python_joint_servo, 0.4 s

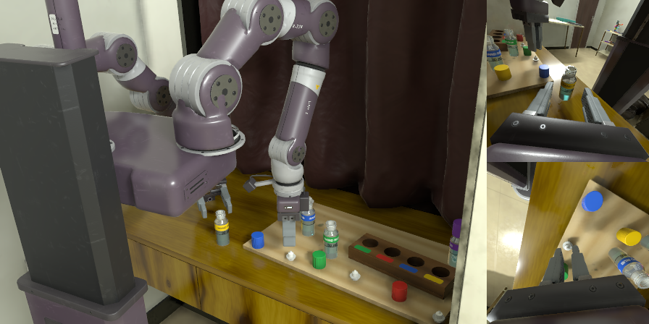R joints 22 50 40 114 0 -24 45, 245 -262 71, -1 0 -100, 92 40 -1, 19. L joints -10 89 39 27 -129 -89 -161, 302 -32 69, -70 -66 -27, -69 73 0, 56. Torso joints 824. Base. Camera -734 -704 770, 79 44 -42, 46 -88 -6
right.servo_j([0.375, 0.865, 0.704, 1.998, 0.003, -0.415, 0.784])
right.gripper.move(0.019)
left.servo_j([-0.181, 1.559, 0.685, 0.478, -2.251, -1.558, -2.810])
left.gripper.move(0.056)
torso.move(0.824)
base.move(0.000, 0.000, 0.000)

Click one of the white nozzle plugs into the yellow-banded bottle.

right.servo_j([0.385, 0.985, 0.718, 1.882, 0.004, -0.434, 0.774])
left.servo_j([-0.275, 1.534, 0.758, 0.510, -2.163, -1.484, -2.851])
left.gripper.move(0.047)
